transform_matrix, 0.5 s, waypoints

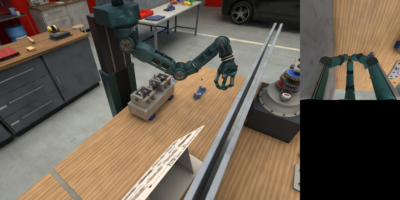R 542 280 230, 0 0 -100, -97 22 0, 8, tips 0 -13 151, 10 6 152, -11 6 152. Base. Camera 841 -511 799, -59 49 -65, 68 73 -6
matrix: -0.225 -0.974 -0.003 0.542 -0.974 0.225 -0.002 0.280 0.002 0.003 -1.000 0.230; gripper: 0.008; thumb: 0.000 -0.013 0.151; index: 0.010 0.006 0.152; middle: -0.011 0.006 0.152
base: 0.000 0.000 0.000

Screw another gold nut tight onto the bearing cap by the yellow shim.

matrix: -0.226 -0.974 -0.002 0.542 -0.974 0.226 0.004 0.282 -0.003 0.003 -1.000 0.231; gripper: 0.000; thumb: 0.000 -0.006 0.148; index: 0.001 -0.001 0.147; middle: -0.002 -0.001 0.147
